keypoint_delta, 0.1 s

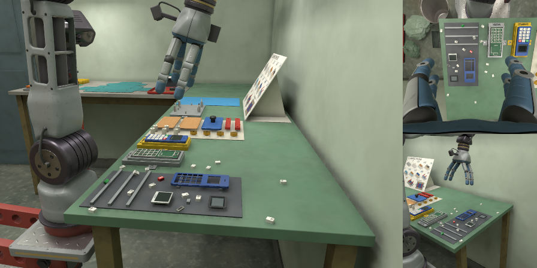R -51 85 610, -30 95 4, 10 -1 99, 126, tips 18 -74 147, 18 74 147, -18 74 147, -18 -74 147. Base. Camera 1141, 0 31 95, 100 0 0

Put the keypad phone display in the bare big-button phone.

R501522481492495497493498497t500500500r500500500
